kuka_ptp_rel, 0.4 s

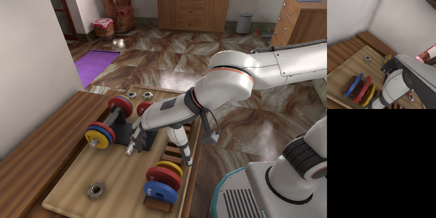R joints -11 -13 105 -39 64 19, 563 47 154, 3 -1 -100, 95 -31 3, 127, tips 31 -15 176, 30 134 178, 6 133 178, -18 139 173, -40 138 151. Torso joints 221. Base. Camera 543 379 596, 2 -76 -65, -100 1 -4

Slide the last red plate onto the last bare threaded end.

PTP_REL {A1 -2.94, A2 1.36, A3 0.96, A4 -1.86, A5 0.14, A6 4.10}
GRIP(127.2)
